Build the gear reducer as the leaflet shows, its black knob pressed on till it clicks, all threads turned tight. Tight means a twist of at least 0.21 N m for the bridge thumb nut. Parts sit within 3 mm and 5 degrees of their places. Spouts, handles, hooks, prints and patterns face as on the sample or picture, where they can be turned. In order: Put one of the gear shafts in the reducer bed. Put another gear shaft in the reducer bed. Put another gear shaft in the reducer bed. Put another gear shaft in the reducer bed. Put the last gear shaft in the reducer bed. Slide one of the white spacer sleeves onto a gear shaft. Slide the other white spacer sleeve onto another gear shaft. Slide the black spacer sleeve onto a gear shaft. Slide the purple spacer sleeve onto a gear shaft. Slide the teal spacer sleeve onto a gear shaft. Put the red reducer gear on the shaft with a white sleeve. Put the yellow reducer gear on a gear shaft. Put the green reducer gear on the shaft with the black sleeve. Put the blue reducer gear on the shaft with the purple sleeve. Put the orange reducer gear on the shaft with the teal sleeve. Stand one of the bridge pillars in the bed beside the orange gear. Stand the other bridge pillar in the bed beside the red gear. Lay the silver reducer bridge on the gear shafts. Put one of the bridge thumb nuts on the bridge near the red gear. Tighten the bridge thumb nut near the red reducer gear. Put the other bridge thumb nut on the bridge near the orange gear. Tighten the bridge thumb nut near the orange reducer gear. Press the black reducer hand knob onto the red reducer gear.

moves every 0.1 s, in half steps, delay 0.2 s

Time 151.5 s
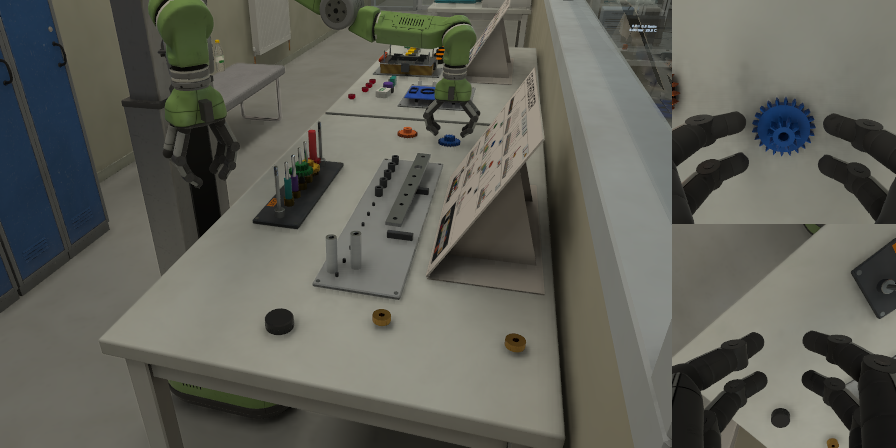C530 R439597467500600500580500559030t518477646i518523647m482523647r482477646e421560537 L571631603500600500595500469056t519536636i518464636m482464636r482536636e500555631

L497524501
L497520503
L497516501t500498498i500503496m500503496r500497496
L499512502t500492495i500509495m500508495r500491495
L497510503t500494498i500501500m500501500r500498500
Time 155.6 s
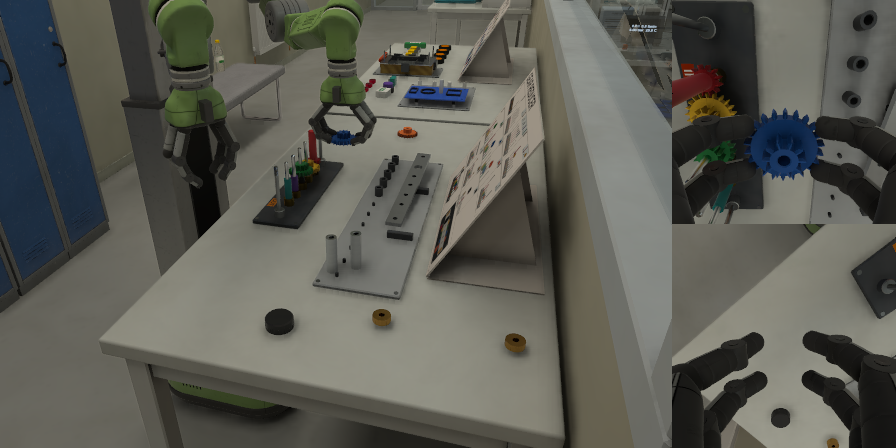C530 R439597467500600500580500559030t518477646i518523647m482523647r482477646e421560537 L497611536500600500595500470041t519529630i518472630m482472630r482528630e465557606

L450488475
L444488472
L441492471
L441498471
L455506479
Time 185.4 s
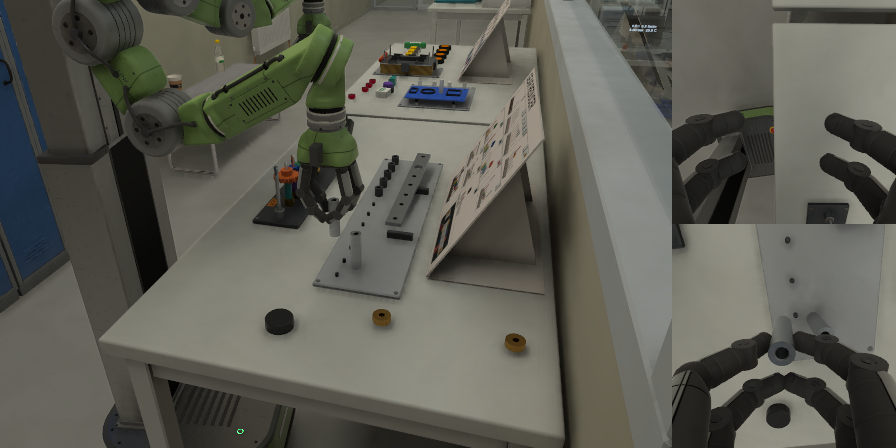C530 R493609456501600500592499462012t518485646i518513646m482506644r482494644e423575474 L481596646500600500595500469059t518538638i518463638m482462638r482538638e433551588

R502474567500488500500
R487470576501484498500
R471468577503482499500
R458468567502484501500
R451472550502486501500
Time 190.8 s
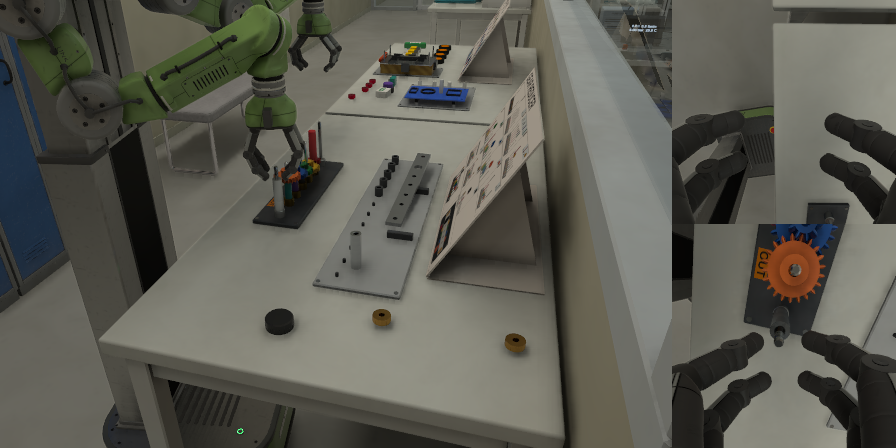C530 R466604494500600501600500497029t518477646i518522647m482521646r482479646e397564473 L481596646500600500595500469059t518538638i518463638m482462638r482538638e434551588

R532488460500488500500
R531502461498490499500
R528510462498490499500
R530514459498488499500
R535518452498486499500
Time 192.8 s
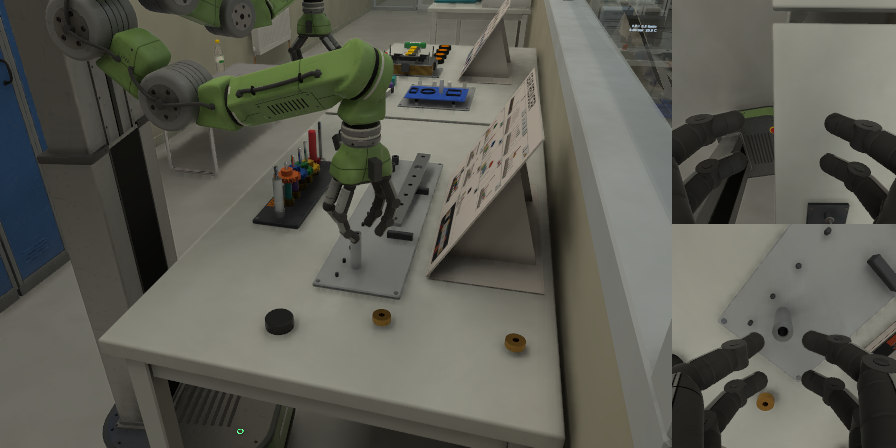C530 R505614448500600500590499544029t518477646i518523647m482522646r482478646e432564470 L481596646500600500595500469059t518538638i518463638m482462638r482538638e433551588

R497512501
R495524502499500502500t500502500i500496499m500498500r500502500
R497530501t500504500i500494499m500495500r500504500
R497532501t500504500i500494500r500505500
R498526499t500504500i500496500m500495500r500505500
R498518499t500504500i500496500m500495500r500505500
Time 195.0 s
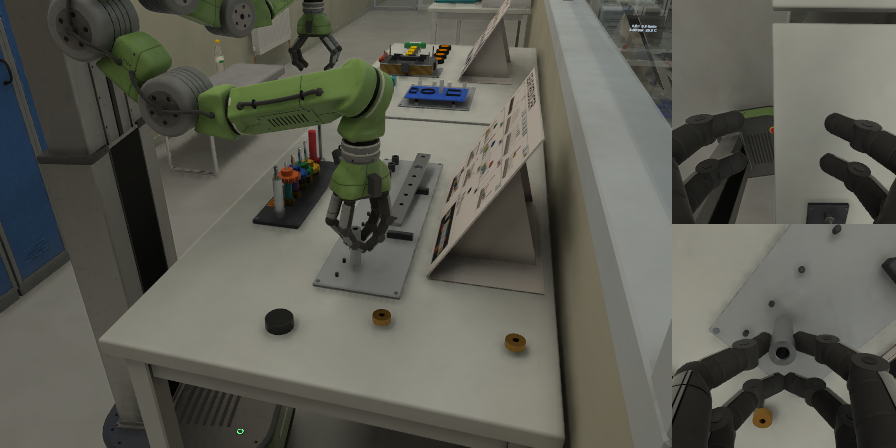C530 R504620451500600500588500548012t518485646i518514646m482506643r482494644e430566471 L481596646500600500595500469059t518538638i518463638m482462638r482538638e434551588

R491478553502470501500
R491486549502472501500
R491488544500474500500
R490486555500468500500
R488484569502460501500
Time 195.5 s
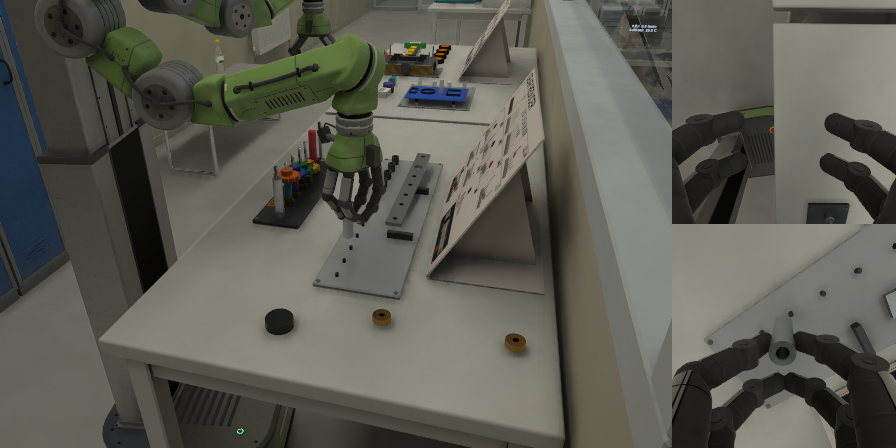C530 R502615464500600499572501569012t518485646i518514646m482506643r482494644e427565475 L481597646500600500595500469059t518538638i518463638m482462638r482538638e434551588

R485478586502452501500
R482476597502446501500
R482474602500442500500
R484474603501440498500
R483476604502440501500
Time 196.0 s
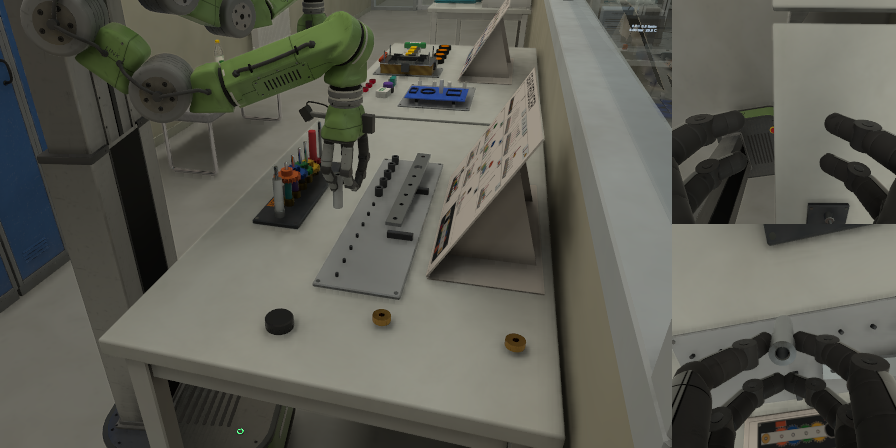C530 R499610485500600499538501592012t518485646i518514646m482506643r482494644e424563478 L481597646500600500595500469059t518538638i518463638m482462638r482538638e434551588

R484474603502442501500
R482474602502442501500
R482474602502442501500
R482474602504442502500
R484474603504442500500
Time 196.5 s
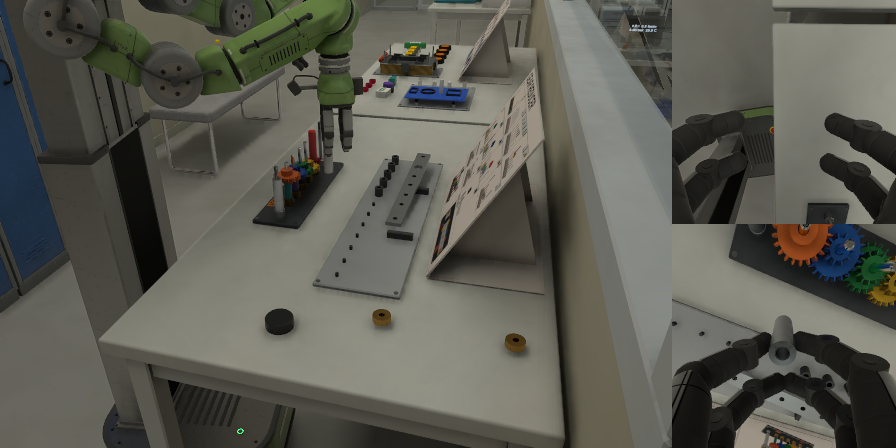C530 R494602517500600499477501597012t518485646i518514646m482506643r482494644e427558485 L481597646500600500595500469059t518538638i518463638m482462638r482538638e434551588

R483474600503442499500
R483474595502444501500
R485476586502450501500
R488480574503458499500
R490484561503464499500
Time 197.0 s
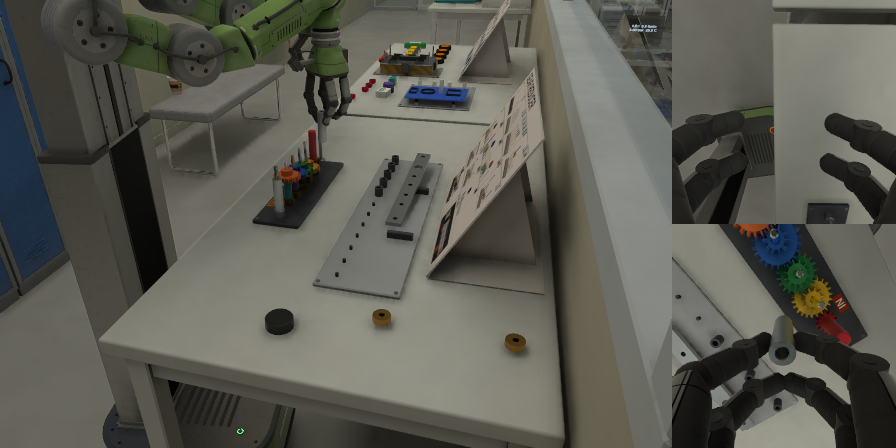C530 R490596542500600499434500575012t518485646i518514646m482506643r482494644e432553494 L481597647500600500595500469059t518538638i518463638m482462638r482538638e434551588

R491486549502470501500
R492488542500476500500
R492488542501476498500
R490488550503470499500
R488490556502466501500
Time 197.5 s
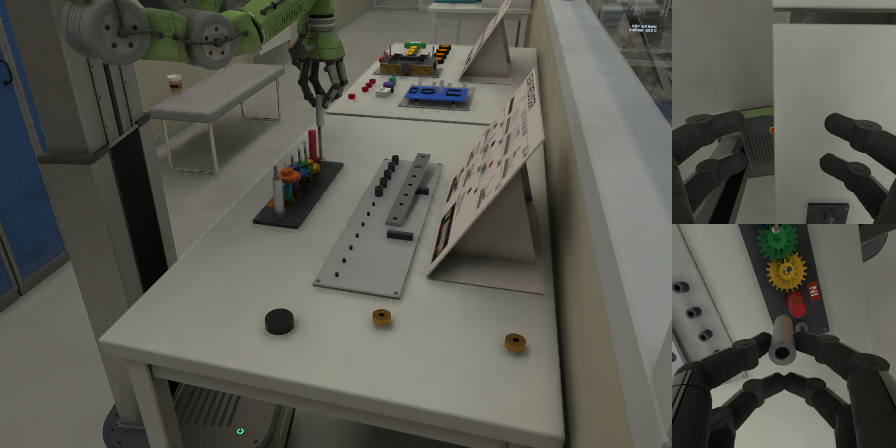C530 R488593558500600499414501552012t518485646i518514646m482506643r482494644e436549503 L481597647500600500595500469059t518538638i518463638m482462638r482538638e433551588

R491496544500474500500
R494502528501484498500
R495506511503492499500
R497506501
hold
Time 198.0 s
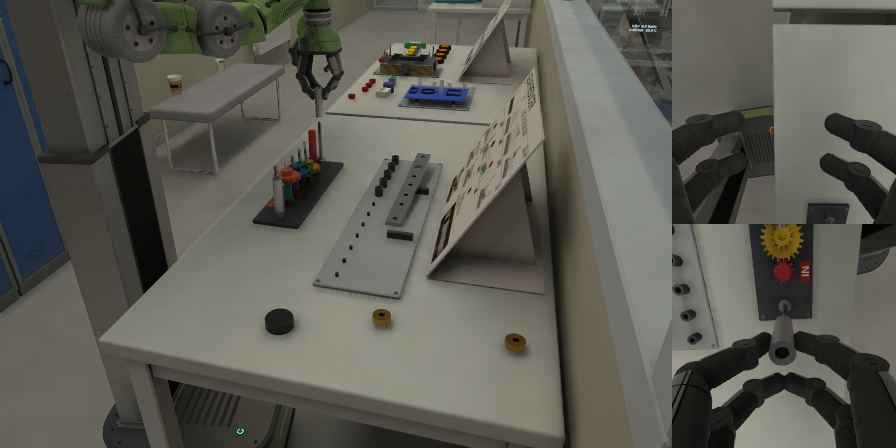C530 R487592570500600500405500531012t518485646i518514646m482506643r482494644e438546511 L481597647500600500595500469059t518538638i518463638m482462638r482538638e433551588

hold
hold
hold
R496504498
R495512498
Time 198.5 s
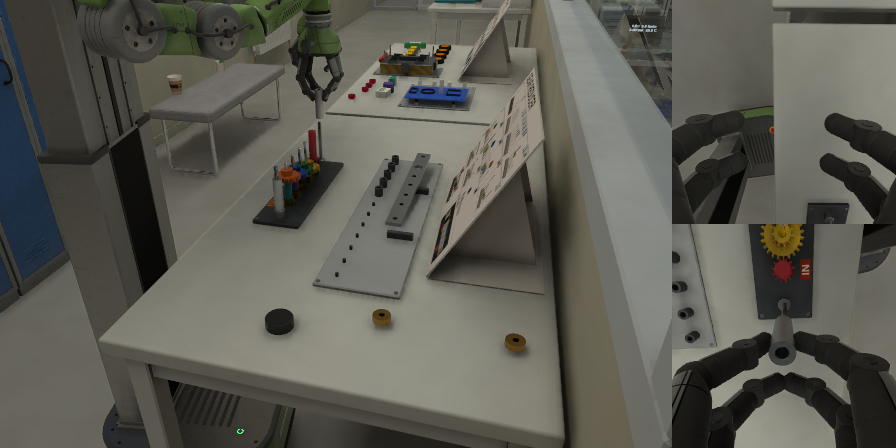C530 R487593569500600500405500531012t518485646i518514646m482506643r482494644e438546511 L481597647500600500595500469059t518538638i518463638m482462638r482538638e433551588

R495514496
R497514497
R497524497
R496536498
R498548499
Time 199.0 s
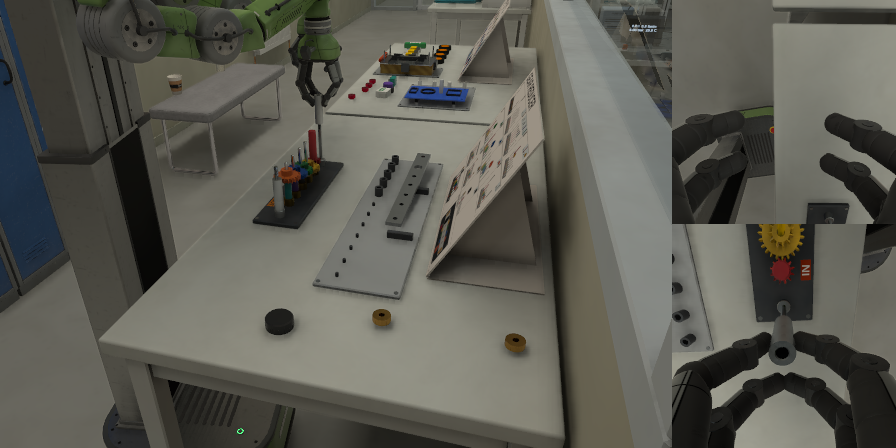C530 R486598569500600500405500531012t518485646i518514646m482506643r482494644e438549510 L481597646500600500595500469059t518538638i518463638m482462638r482538638e433551588

R498554499501500498500
R497558497
R496554498
R498546499
R499536497
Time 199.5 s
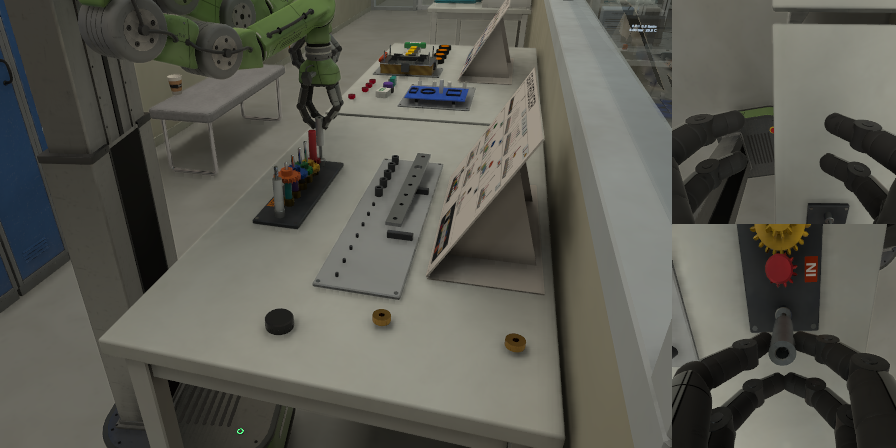C530 R486611569501600500405501531012t518485646i518514646m482506643r482494644e437554509 L481597647500600500595500469059t518538638i518463638m482462638r482538638e433551588

R497524497
R496514498
R498508499
hold
R497500497
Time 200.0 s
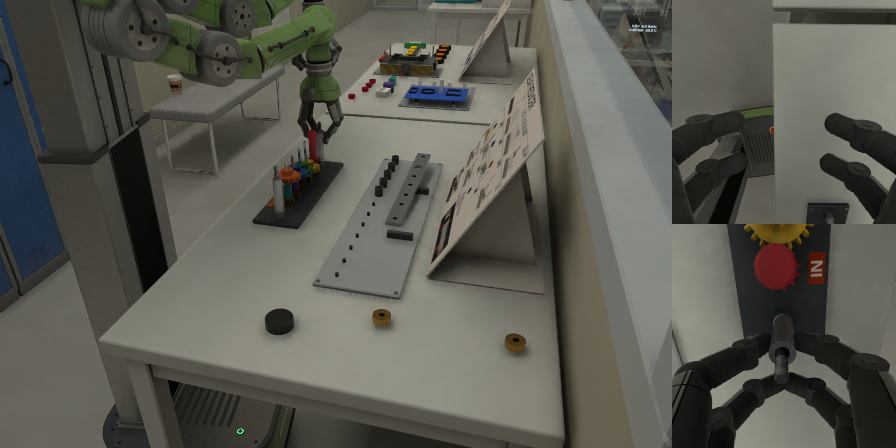C530 R486619569501600500405501531012t518485646i518514646m482506643r482494644e437558509 L481597647500600500595500469059t518538638i518463638m482462638r482538638e433551588

hold
Rt500509496i500487495m500493497r500507497
Rt500503499i500496499m500498499r500502499
R498498499t500499500i500501500m500501500r500499500
Rt500499500i500501500m500501500r500499500
Rt500498500i500502500m500502500r500498500
Rt500498500i500502500m500502500r500498500
R497496497t500494500i500506500m500508501r500492501
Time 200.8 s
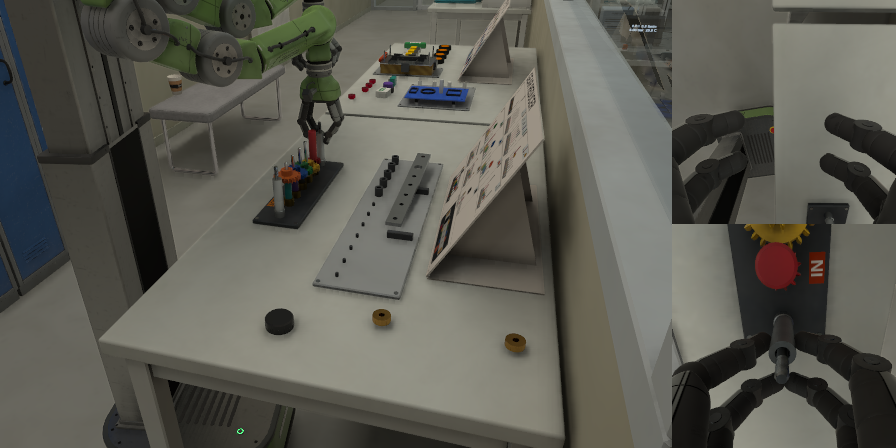C530 R486619569501600500405501531016t518483646i518516647m482507644r482492644e437558509 L481597647500600500595500469059t518538638i518463638m482462638r482538638e433551588

R497482497t500494500i500506500m500512502r500488502
R497466497500498500500t500496500i500505500m500512502r500489502
R496450494500490500500r500492501
R493440490500480500500t500503500i500497500m500500501r500500501
R490446482500464500500t500502499i500496499m500498500r500502500
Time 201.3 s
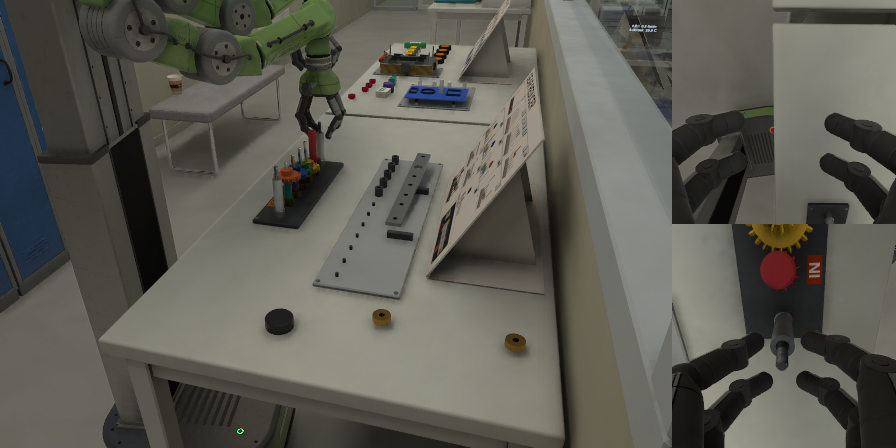C530 R486614569501600500404501529029t518477647i518522647m482519646r482481646e437557509 L481597647500600500595500469059t518538638i518463638m482462638r482538638e433551588

R487458474498450499500t500505498i500491497m500492498r500508498
R485472471498442499500t500503500i500498500m500499500r500501500
R486484469499436502500t500503500i500496499m500496499r500504499
R486490469499436502500t500499501i500502501m500502501r500498501
R486492469498436499500t500501500i500498500m500498500r500502500
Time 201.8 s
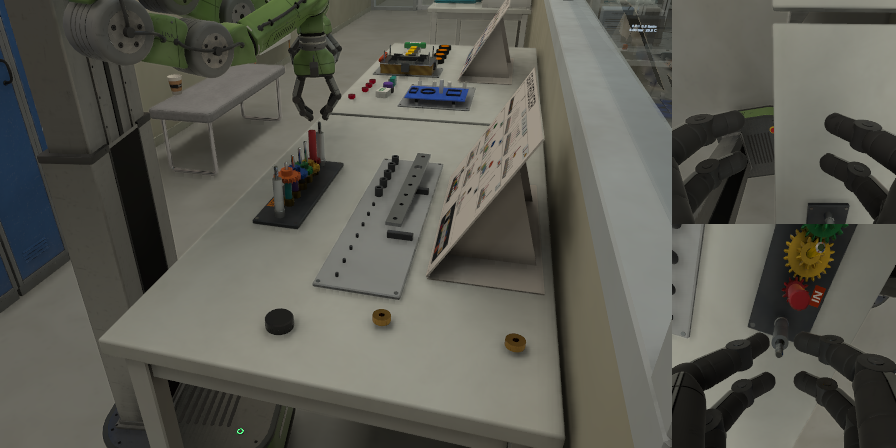C530 R483603563501600501401501487019t518482646i518516645m482516645r482484645e434553505 L481597647500600500595500469059t518538638i518463638m482462638r482538638e433551588

R486492469498436499500t500505499i500492498m500492498r500508498
R484492468500436500500t500501500i500499500m500499500r500501500
R484492468500434500500t500499501i500504501m500504501r500496501
R486490469498434499500
R486490469498436499500
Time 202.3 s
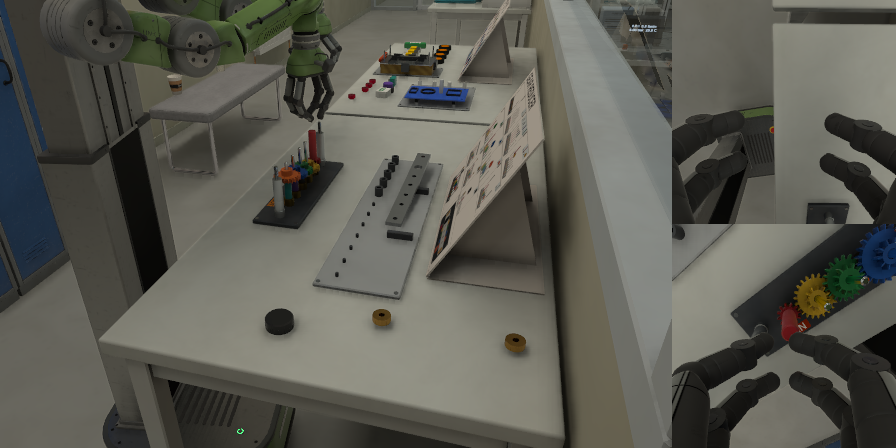C530 R480601555500600501427501432012t518484646i518513645m482512645r482488645e429551498 L481597647500600500595500469059t518538638i518463638m482462638r482538638e433551588

R484492468499436502500
R485492471499440502500e485500480
R487492472500442500500e486512483 Le500500500
R487496472498440499500e484512482
R485502471498440499500
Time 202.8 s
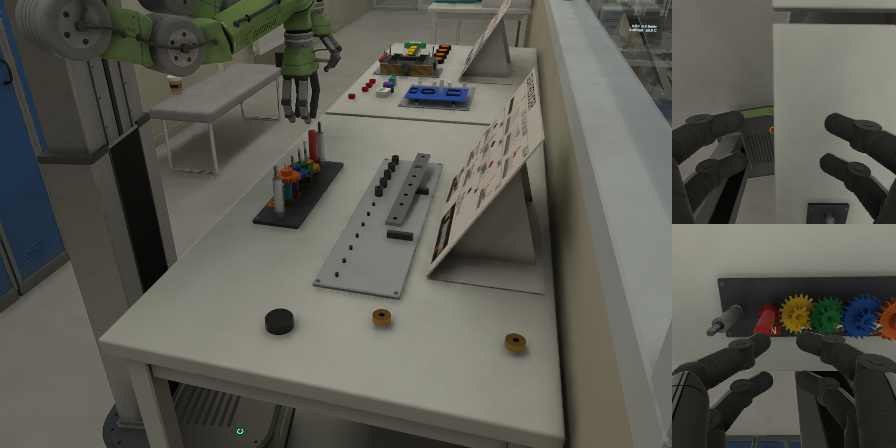C530 R476598547500600501478501403019t518482647i518518646m482518646r482482646e425548492 L481597647500600500595500469059t518538638i518463638m482462638r482538638e434551588

R487512476500450500500
R489522482500462500500
R492528488500476500500
R497528492500488500500
R497524497
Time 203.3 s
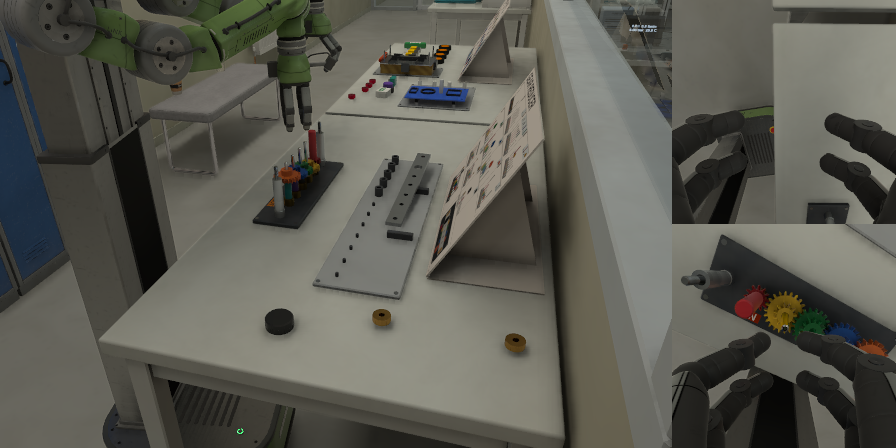C530 R473601541500600500523500403020t518482647i518518646m482518646r482482646e420550486 L481597646500600500595500469059t518538638i518463638m482462638r482538638e434551588

R498518499500498500500
R499510497
hold
hold
hold
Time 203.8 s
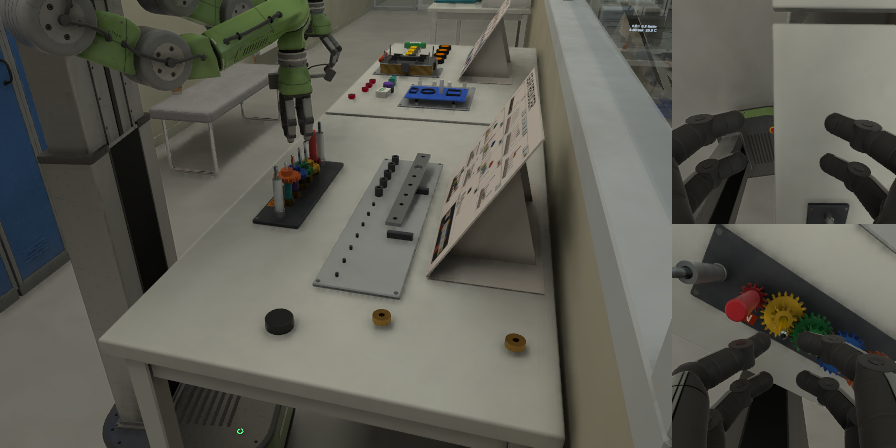C530 R473607541500600500527500404020t518482647i518518646m482518646r482482646e420553486 L481597647500600500595500469059t518538638i518463638m482462638r482538638e434551588

R496508498
R496516498
R496520498
R496520498500502500500
R496516498
R496512498
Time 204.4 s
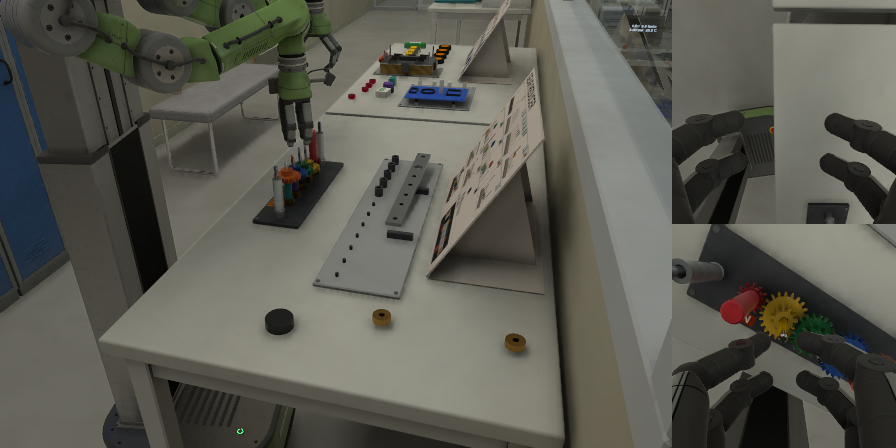C530 R473610541500600500527500404020t518482647i518518646m482518646r482482646e419554486 L481597647500600500595500469059t518538638i518463638m482462638r482538638e434551588

R498506499
hold
hold
Rt500503500i500498500m500498500r500502500
Rt500505500i500496500m500496500r500504500
Rt500505500
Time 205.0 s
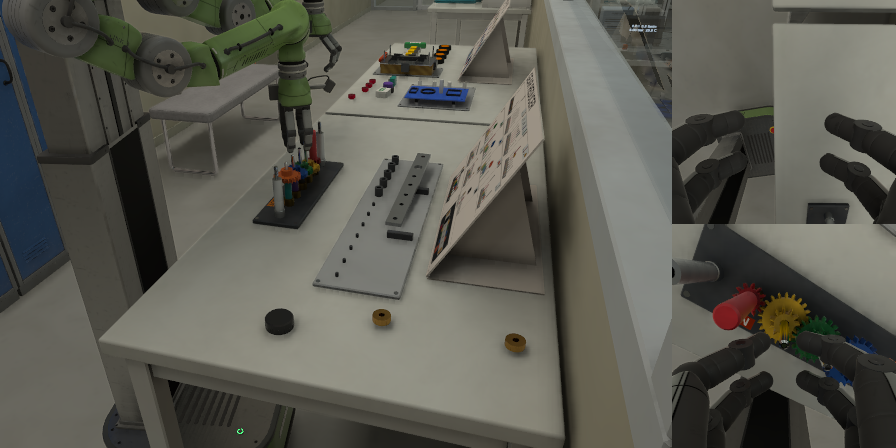C530 R473613541500600500526500403019t518482647i518518646m482518646r482482646e419555485 L481597647500600500595500469059t518538638i518463638m482462638r482538638e434551588

Rt500505500i500496500m500496500r500504500
Rt500505500i500496500m500496500r500504500
Rt500505500i500496500m500496500r500504500
Rt500505500i500496500m500496500r500504500
Rt500500499i500501500m500496500r500504500
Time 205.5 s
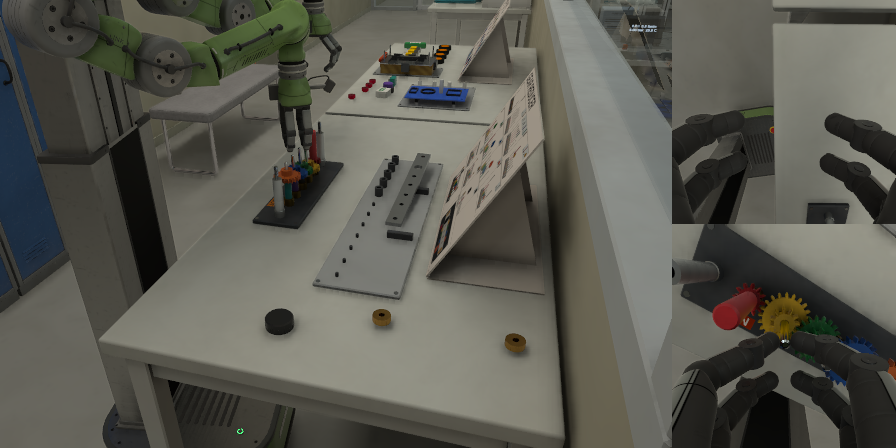C530 R473612541500600500526500403006t518490647i518513646m482512646r482488646e419555485 L481597647500600500595500469059t518538638i518463638m482462638r482538638e434551588

Rm500496500r500504500
Rt500499499m500496500r500504500
Ri500499500m500498500r500502500
Rt500504499i500494498m500496498r500504498
Rt500507497i500489495m500491495r500509495
Rt500509496i500486494m500488494r500512494
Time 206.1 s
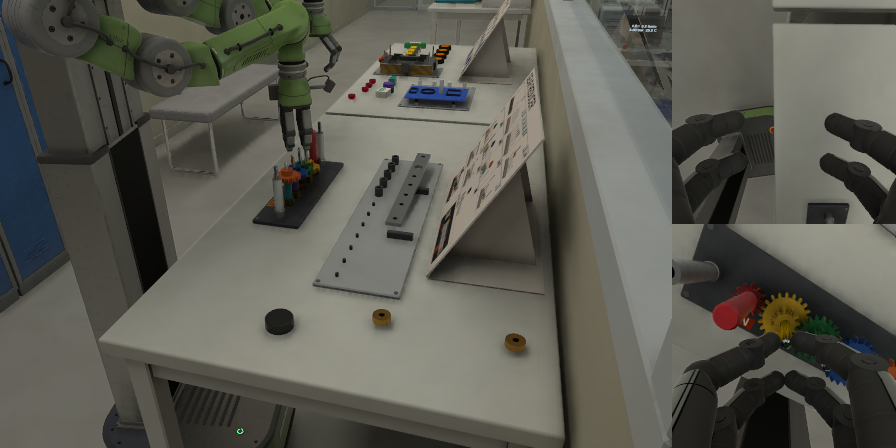C530 R473613541500600500526500403007t518490646i518514647m482507647r482493647e419555485 L481597647500600500595500469059t518538638i518463638m482462638r482538638e434551588

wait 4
Ri500488496
hold
R499500497
R501500498
R501498498
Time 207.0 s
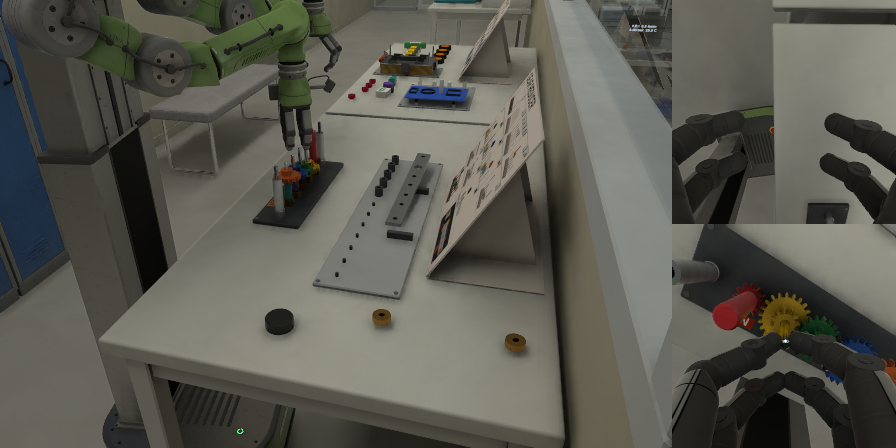C530 R473613541500600500526500403003t518492646i518511646m482506645r482494645e419555485 L481597647500600500595500469059t518538638i518463638m482462638r482538638e434551588

hold
Rt500506497i500491496m500492496r500508496
Rt500502499i500497499m500497499r500503499
Rt500499500i500501500m500501500r500499500
Rt500499500i500501500m500501500r500499500
Rt500498500i500502500m500502500r500498500
Rt500498500i500502500m500502500r500498500
Rt500495500i500506500m500507500r500493500
Rt500494500m500509500r500491500
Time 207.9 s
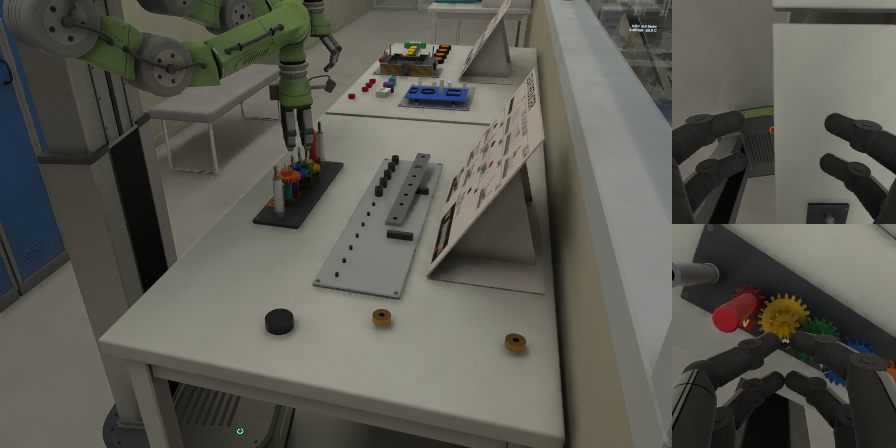C530 R473612541500600500526500403008t518489646i518513647m482508646r482492646e419555486 L481597647500600500595500469059t518538638i518463638m482462638r482538638e434551588

Ri500503500r500492501
Rt500497500m500505501
hold
hold
Rr500499500
hold
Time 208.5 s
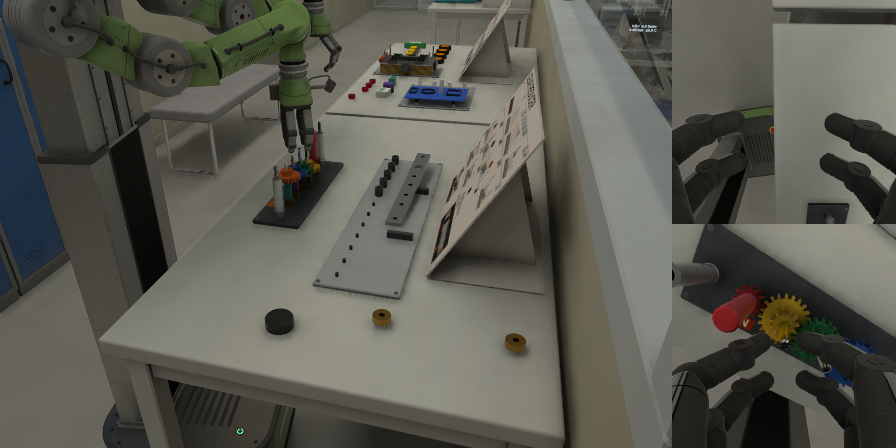C530 R473612541500600500526500403019t518483646i518518647m482518647r482482647e419555486 L481597647500600500595500469059t518538638i518463638m482462638r482538638e434551588

hold
R499486497
R502472496501504498500
R511464496500512500500
R521466492499522502500t500497501i500503500m500503500r500497500
R533478491502534501500t500491501i500509500m500509500r500491500
R541490488502542501500t500488500i500512500m500512500r500488500
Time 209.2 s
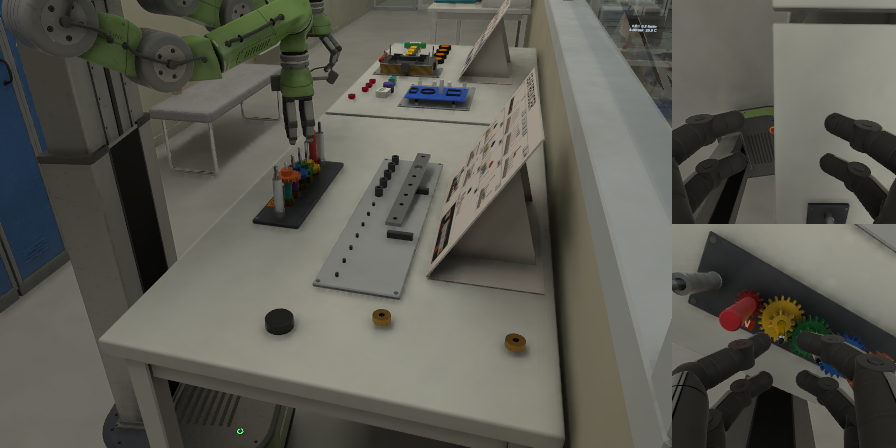C530 R476606540500600500517500401020t518482646i518518647m482518647r482482647e421553487 L481597647500600500595500469059t518538638i518463638m482462638r482538638e434551588

R542500486499544502500
R542508486499544502500
R547512484502550501500r500498500
R555514481502558501500
R561514482501564503500
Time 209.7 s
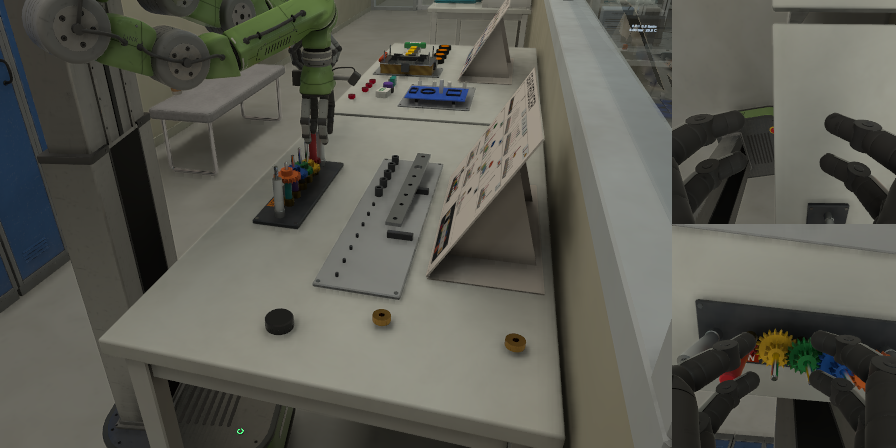C530 R488607537498600501474501403044t518470646i518530647m482530647r482470647e428554490 L481597647500600500595500469059t518538638i518463638m482462638r482538638e434551588

R564516481501566503500
R564516481502566501500
R564516481503566499500
R562514480503566499500
R559514481502564501500
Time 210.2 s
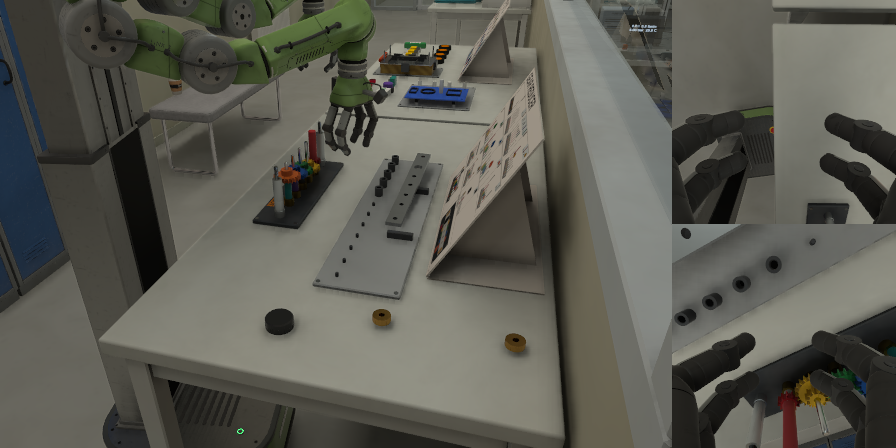C530 R504611533497600504427500432044t518470646i518530647m482530647r482470647e438556492 L481597647500600500595500469059t518538638i518463638m482462638r482538638e434551588

R558514483503562499500
R554514483503558499500
R547510484503550499500
R539508487503542499500
R534510487501538498500
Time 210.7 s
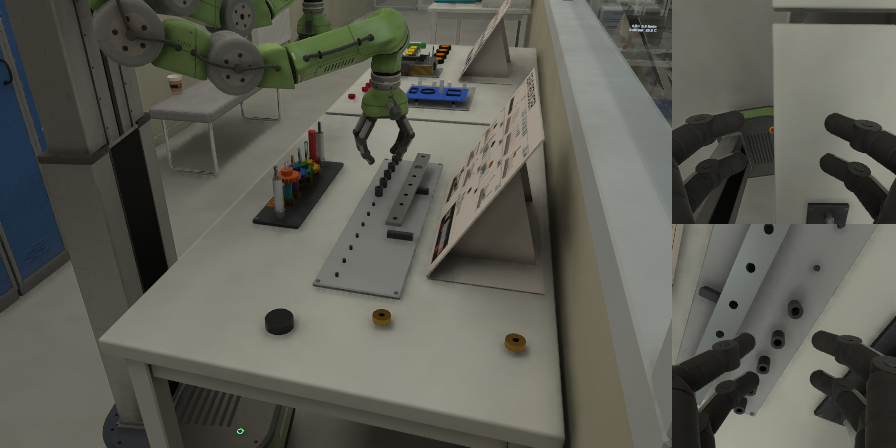C530 R521615528499600507401500484044t518470646i518530647m482530647r482470647e450557494 L481597647500600500595500469059t518538638i518463638m482462638r482538638e433551588

R534512487501538498500
R536516488503540499500
R536524488503540499500
R527526490501530498500
R513522495501518498500
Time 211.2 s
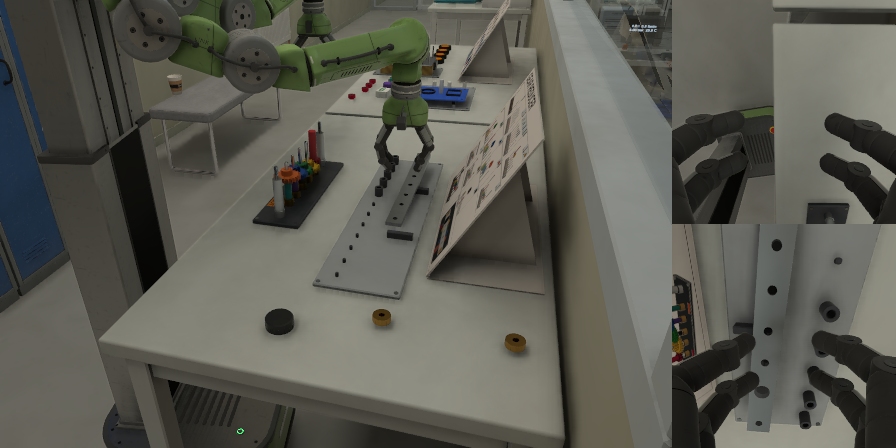C530 R533620525502600509403500525044t518470646i518530647m482530647r482470647e459556494 L481597647500600500595500469059t518538638i518463638m482462638r482538638e433551588

R503518497
R499514497
R498506499500500500500
hold
hold
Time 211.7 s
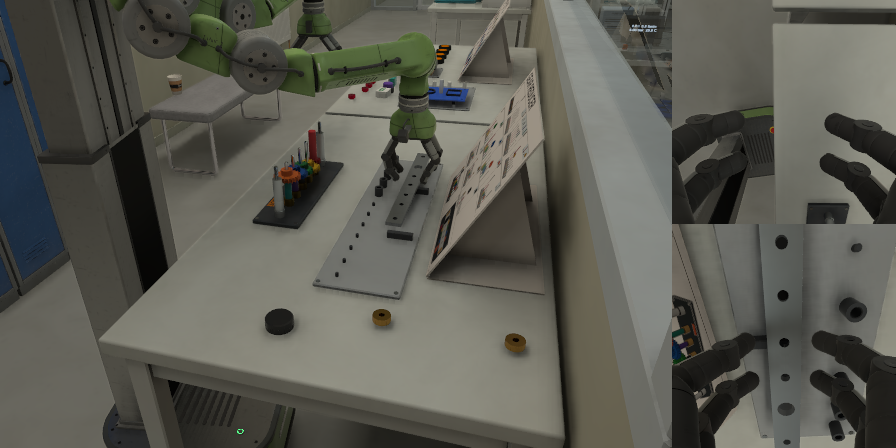C530 R535625524503600509406500533044t518470646i518530647m482530647r482470647e460557494 L481597647500600500595500469059t518538638i518463638m482462638r482538638e433551588

hold
R497506497
R497514497
R496520498
R496520498t500502500i500497500m500497500r500503500
R496516498t500508500i500491500m500491500r500509500
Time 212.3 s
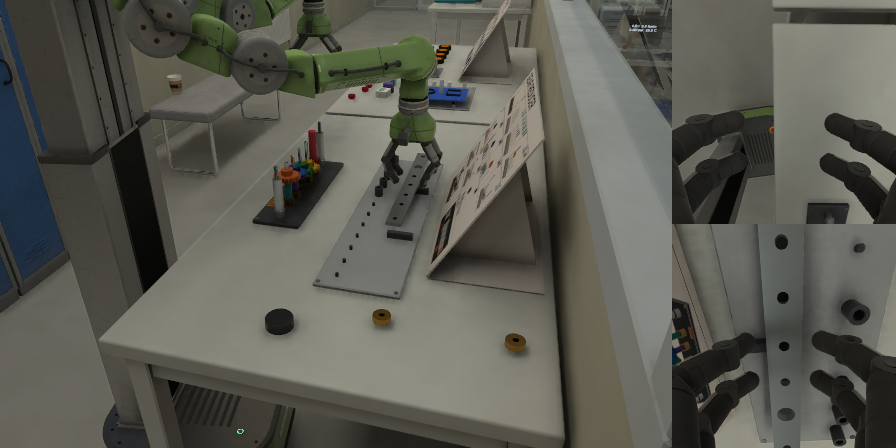C530 R535627524503600509406500533044t518470646i518530647m482530647r482470647e461557494 L481597647500600500595500469059t518538638i518463638m482462638r482538638e433551588

R499510497t500511500i500488500m500488500r500512500
R499506497t500511500i500489500m500489500r500511500
Rt500506498i500490497m500490497r500510497
R496500498t500515493i500476489m500475489r500524489
Rt500525487i500463479m500462479r500537479
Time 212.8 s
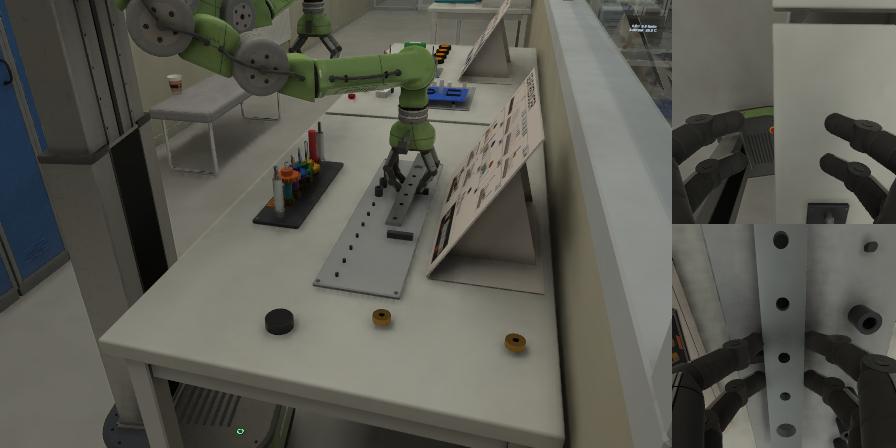C530 R535631524503600509406500533028t518478647i518523648m482523648r482478648e461558494 L481597647500600500595500469059t518538638i518463638m482462638r482538638e433551588

Rt500527487i500463479m500462479r500538479
Rt500526488
Ri500464481
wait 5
R498496499
hold
hold
R495486498
R489476499
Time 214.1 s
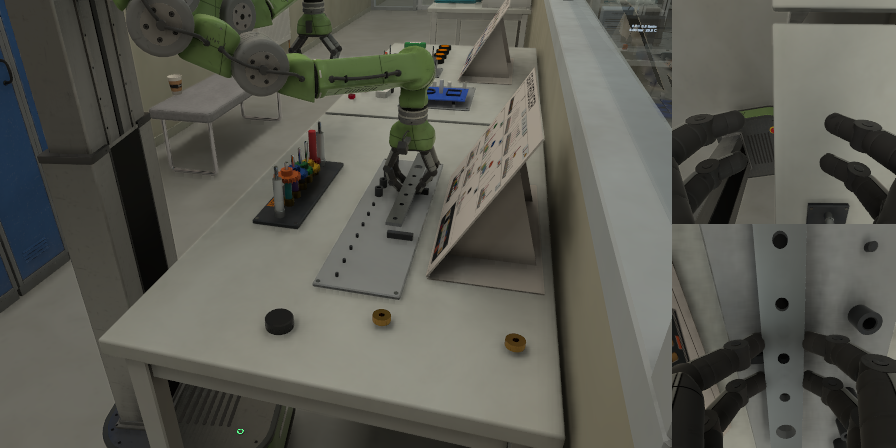C530 R535631525503600509406500533025t518479646i518521646m482521646r482479646e461558494 L481597647500600500595500469059t518538638i518463638m482462638r482538638e433551588

R471464502498498499500
R452456504
R439456507497498501500
R436462510
R441470508
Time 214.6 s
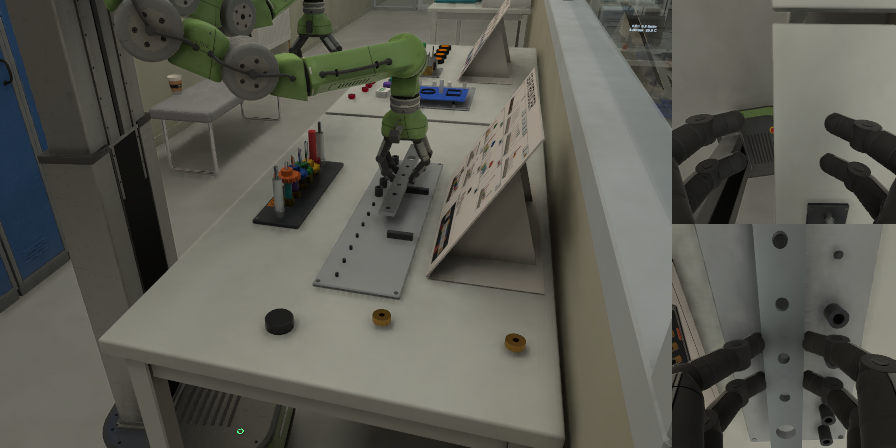C530 R530624525503600508405501532025t518479646i518521646m482521646r482479646e455560493 L481597647500600500595500469059t518538638i518463638m482462638r482538638e433551588

R446474508497500503500
R434468509
R419462514497498503500
R410458514497498503500
R411458512497498503500
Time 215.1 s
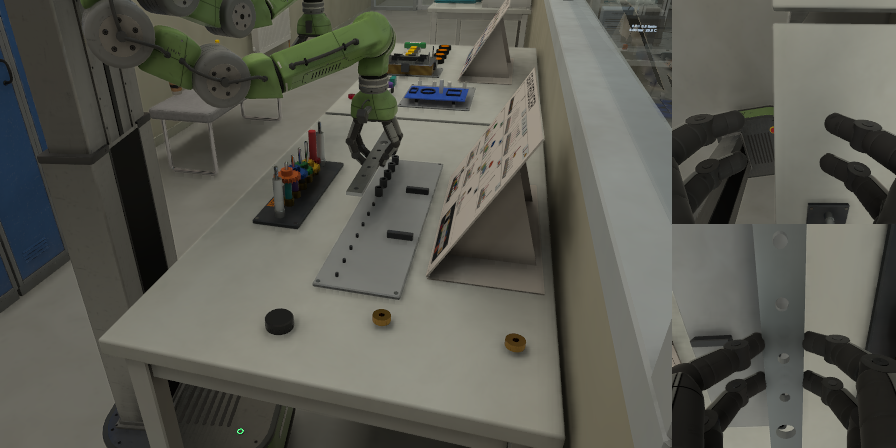C530 R513615528503600506405501532025t518479646i518521646m482521646r482479646e442562491 L481597647500600500595500469059t518538638i518463638m482462638r482538638e433551588

R423464509497498503500
R439472509497498503500
R443476509
R443476509497498503500
R437478508
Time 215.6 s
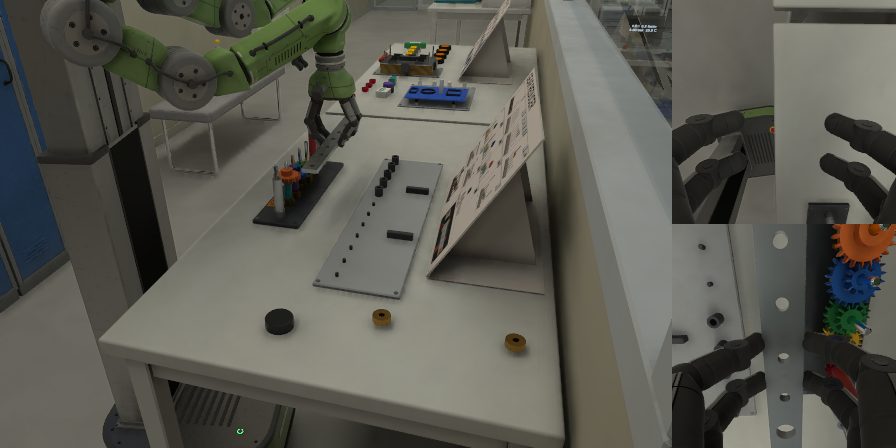C530 R492605531502600503405501530025t518479646i518521646m482521646r482479646e429562488 L481596646500600500595500469059t518538638i518463638m482462638r482538638e434551588

R432484509497500503500
R449496505
R471508502
R487514500
R496512500499498502500
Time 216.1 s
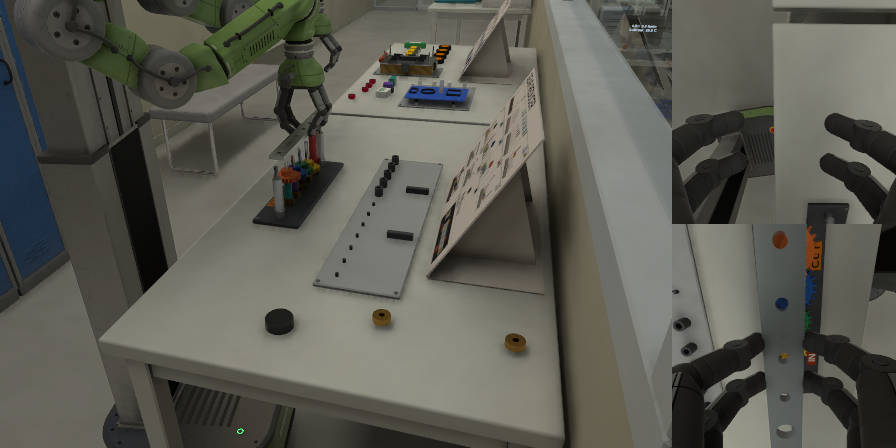C530 R476601534501600500405501530025t518479646i518521646m482521646r482479646e420561485 L481596647500600500595500469059t518538638i518463638m482462638r482538638e434551588

R498506499
hold
hold
hold
hold
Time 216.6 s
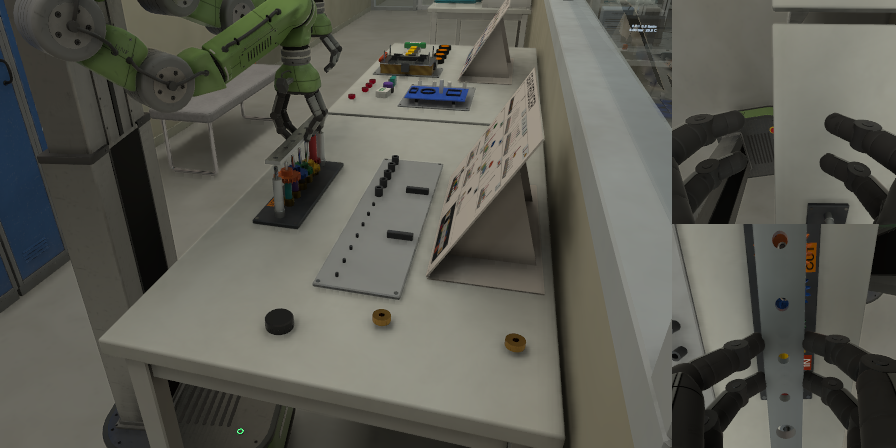C530 R476604534500600500404500529025t518479646i518521646m482521646r482479646e420561485 L481597647500600500595500469059t518538638i518463638m482462638r482538638e434551588

hold
R497500497
hold
hold
R498498499
